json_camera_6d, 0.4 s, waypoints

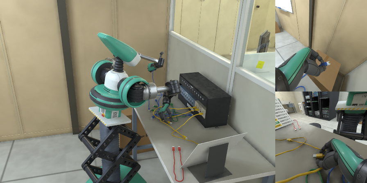R 235 223 1946, 37 91 -17, -80 22 -57, 14, tips 15 26 124, 15 67 125, 7 43 74, -10 40 66, -22 39 59. L 148 -205 2371, 25 35 90, 94 15 -31, 1, tips 18 -35 124, 19 -58 125, 7 -45 63, -10 -43 56, -22 -42 51. Base. Camera 1776, 0 -91 -41
{"right": {"position": [0.235, 0.223, 1.946], "rotation": [0.479, -0.345, -0.807, -0.795, 0.220, -0.565], "gripper": 0.014, "thumb": [0.015, 0.026, 0.124], "index": [0.015, 0.067, 0.125], "middle": [0.007, 0.043, 0.074], "ring": [-0.010, 0.040, 0.066], "little": [-0.022, 0.039, 0.059]}, "left": {"position": [0.148, -0.205, 2.371], "rotation": [0.240, -0.926, 0.292, 0.939, 0.146, -0.311], "gripper": 0.001, "thumb": [0.018, -0.035, 0.124], "index": [0.019, -0.058, 0.125], "middle": [0.007, -0.045, 0.063], "ring": [-0.010, -0.043, 0.056], "little": [-0.022, -0.042, 0.051]}, "base": [0.000, 0.000, 0.000]}

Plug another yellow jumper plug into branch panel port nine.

{"right": {"position": [0.227, 0.202, 1.950], "rotation": [0.479, -0.345, -0.807, -0.795, 0.220, -0.565], "gripper": 0.014, "thumb": [0.015, 0.026, 0.124], "index": [0.015, 0.068, 0.125], "middle": [0.007, 0.043, 0.074], "ring": [-0.010, 0.040, 0.066], "little": [-0.021, 0.039, 0.060]}, "left": {"position": [0.148, -0.205, 2.371], "rotation": [0.240, -0.926, 0.292, 0.939, 0.146, -0.311], "gripper": 0.000, "thumb": [0.021, -0.058, 0.115], "index": [0.020, -0.035, 0.114], "middle": [0.007, -0.045, 0.063], "ring": [-0.011, -0.043, 0.056], "little": [-0.022, -0.042, 0.050]}, "base": [0.000, 0.000, 0.000]}
